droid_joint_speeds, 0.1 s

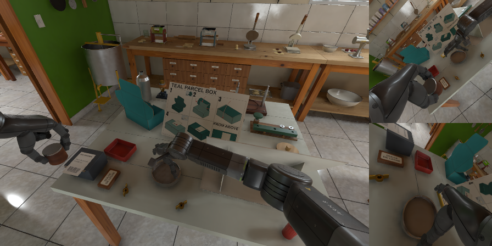R joints 58 14 -73 75 40 -57 31, 551 30 66, 0 -1 -100, 86 52 0, 96, tips 15 -33 110, 21 126 110, 4 126 112, -13 127 108, -29 120 90. L joints 117 79 -104 118 94 -62 10, 417 305 327, 0 0 -100, -87 50 0, 37, tips 15 -21 124, 24 -73 125, 6 -73 125, -10 -43 56, -22 -42 51. Torso joints 360. Base. Camera 81 -6 665, 78 -8 -62, -10 -99 0

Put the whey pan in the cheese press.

[-0.01, -0.02, 0.00, 0.00, -0.02, -0.01, 0.02, 0.00, 0.000, 0.000, 0.000, 0.000, 0.000, 0.000, 0.000, 0.000, 0.000, 0.000, 0.000, 0.000, 0.000, 0.000, 0.000, 0.00, 0.00, 0.00, 0.00, 0.00, 0.00, -0.01, 0.77, 0.000, 0.000, 0.000, 0.000, 0.000, 0.000, 0.000, 0.000, 0.000, 0.000, 0.000, 0.000, 0.000, 0.000, 0.000, 0.000, 0.000, 0.000, 0.00]
